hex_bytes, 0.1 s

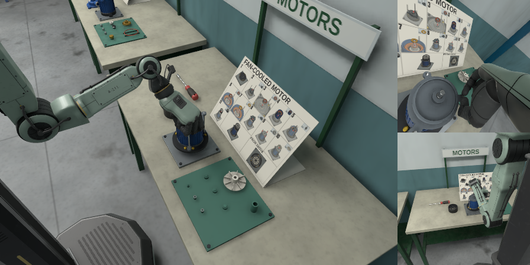R -40 695 671, 0 100 1, 85 0 -53, 0, tips 20 44 129, 25 67 131, 8 53 80, -13 49 72. Base. Camera 835, 0 72 69, 100 0 0

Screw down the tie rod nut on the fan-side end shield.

8008008008047F4853FFF7E77B28257F78398238008008168007F4816800800800
